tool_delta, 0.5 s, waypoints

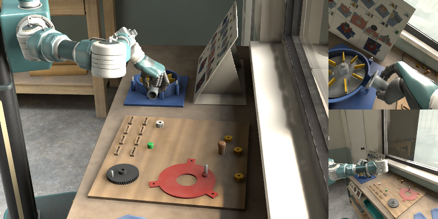R -57 834 1713, -2 99 16, 99 4 -13, 29, tips 15 23 124, 24 67 125, 6 66 125, -10 43 56, -22 42 51. Base. Camera 906, -1 47 88, 100 3 0

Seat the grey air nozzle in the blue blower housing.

R503497499512485497485t501518496i499492498m499491497r500499500l501500501 B500500500
